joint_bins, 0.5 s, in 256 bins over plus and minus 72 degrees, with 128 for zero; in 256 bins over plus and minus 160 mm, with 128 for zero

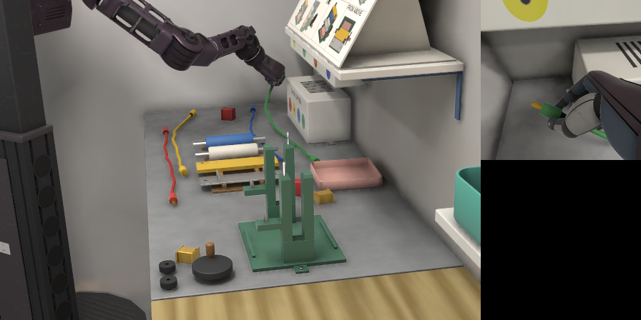R joints 23 43 -18 75 22 -55 102, 575 -414 916, 54 31 -78, 25 -95 -21, 5, tips 13 27 104, 13 52 105, 5 38 53, -8 35 48, -18 35 43. Torso joints 782. Base. Camera -1305 -1494 1447, 79 51 -34, 53 -85 -5

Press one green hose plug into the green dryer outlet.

108 142 151 157 144 103 157 0 128 128 128 128 128 128 128 128 128 128 129 127 128 128 128 128 128 128 128
